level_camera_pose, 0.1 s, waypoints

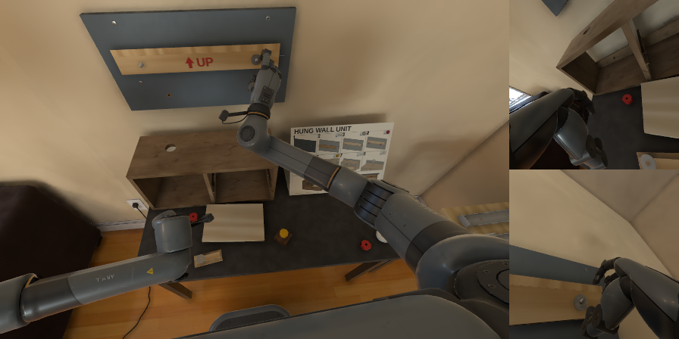R 14 296 619, -10 0 100, 50 -87 5, 26, tips 18 17 108, 27 75 109, 6 44 74, -13 40 67. L -247 645 252, -6 99 -8, 66 -2 -75, 26, tips 17 -16 108, 27 -75 109, 6 -44 75, -13 -40 66. Base. Head -9 52. Camera 809, 0 78 62, 100 0 0
R504574405490500600550413505026t500500500i500500500m500500500r500500500 L438661313494599492566498425026t500500500i500500500m500500500r500500500 B500500500 E500500

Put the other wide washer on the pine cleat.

R504574405489501599549413506026r500500499 L450683304498600497563499422026t500499499m500500499r500500501
